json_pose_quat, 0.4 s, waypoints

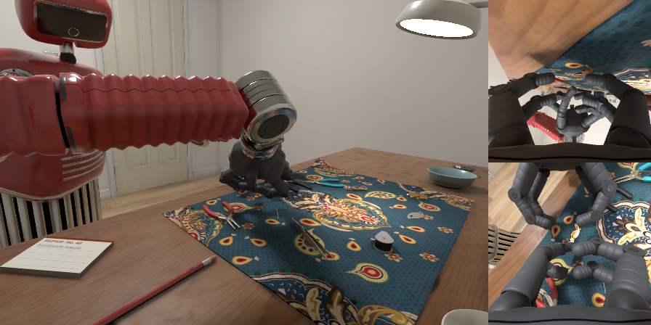R 618 -233 34, 1 69 -72, 97 -17 -15, 0, tips 0 0 147, 18 11 108, -18 11 108, -18 -11 108. L 617 -190 26, -20 -77 -60, 98 -18 -10, 40, tips 19 28 131, 18 -28 131, -18 -28 131, -18 28 131. Camera 594 -757 222, 0 97 -25, 100 1 2
{"right": {"position": [0.618, -0.233, 0.034], "rotation": [0.289, -0.729, -0.575, -0.234], "gripper": 0.000, "thumb": [0.000, 0.000, 0.147], "index": [0.018, 0.011, 0.108], "middle": [-0.018, 0.011, 0.108], "ring": [-0.018, -0.011, 0.108]}, "left": {"position": [0.617, -0.190, 0.026], "rotation": [0.250, 0.672, 0.590, -0.371], "gripper": 0.040, "thumb": [0.019, 0.028, 0.131], "index": [0.018, -0.028, 0.131], "middle": [-0.018, -0.028, 0.131], "ring": [-0.018, 0.028, 0.131]}}

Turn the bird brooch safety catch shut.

{"right": {"position": [0.618, -0.227, 0.032], "rotation": [0.289, -0.729, -0.575, -0.233], "thumb": [0.000, -0.001, 0.148], "index": [0.018, 0.012, 0.109], "middle": [-0.018, 0.011, 0.109]}, "left": {"position": [0.617, -0.190, 0.024], "gripper": 0.039, "thumb": [0.019, 0.027, 0.131], "index": [0.018, -0.027, 0.131], "middle": [-0.018, -0.027, 0.131], "ring": [-0.018, 0.027, 0.131]}}
